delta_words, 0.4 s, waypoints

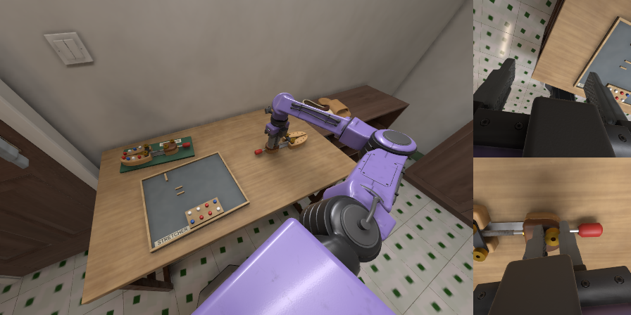R 174 524 543, 0 100 0, -84 0 -55, 20. L -533 277 198, 0 100 0, 78 0 63, 94. Base. Head -39 49. Camera 593, 0 75 66, 100 0 0

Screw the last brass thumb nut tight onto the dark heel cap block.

R left 2 down 8 away 2 tipaway 0 close 20 L right 0 B500500500 E500500
